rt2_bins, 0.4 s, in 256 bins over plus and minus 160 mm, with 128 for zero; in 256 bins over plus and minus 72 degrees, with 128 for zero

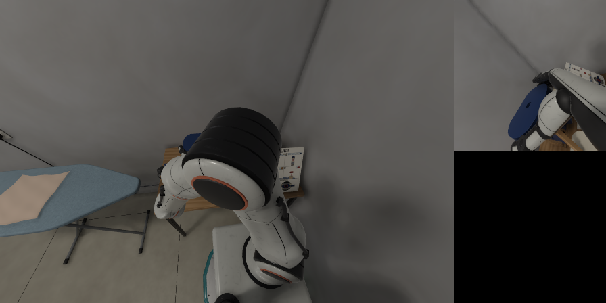R 500 205 421, 99 9 -12, 10 -99 10, 136, tips 21 -24 168, 33 169 168, 5 162 173, -22 181 159, -51 170 127. Base. Camera 17 148 920, 64 -8 -76, -13 -99 0

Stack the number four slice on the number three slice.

0 129 127 128 128 128 128 0 128 128 128 128 128 128 128 128 128 128 128 128 128 128 128 128 128 128
